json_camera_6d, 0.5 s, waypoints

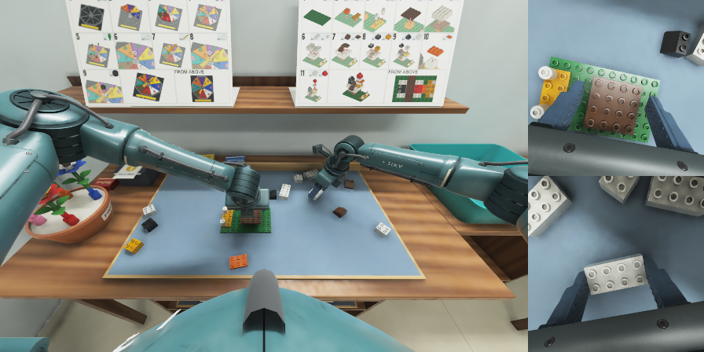R 195 51 643, -18 60 78, 69 -49 53, 62. L -42 99 555, 0 39 92, 100 0 0, 73. Base. Head 0 42. Camera 511, 0 -74 -67
{"right": {"position": [0.195, 0.051, 0.643], "rotation": [-0.705, -0.632, 0.321, 0.686, -0.494, 0.535], "gripper": 0.062}, "left": {"position": [-0.042, 0.099, 0.555], "rotation": [0.002, -0.922, 0.387, 1.000, 0.002, 0.000], "gripper": 0.073}, "base": [0.000, 0.000, 0.000], "head": [0.000, 0.732]}

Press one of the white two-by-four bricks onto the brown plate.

{"right": {"position": [0.095, 0.072, 0.592], "rotation": [-0.445, -0.757, 0.479, 0.889, -0.309, 0.337], "gripper": 0.053}, "left": {"position": [-0.059, 0.030, 0.626], "rotation": [0.053, -0.922, 0.384, 0.998, 0.040, -0.041], "gripper": 0.073}, "base": [0.000, 0.000, 0.000], "head": [0.002, 0.732]}
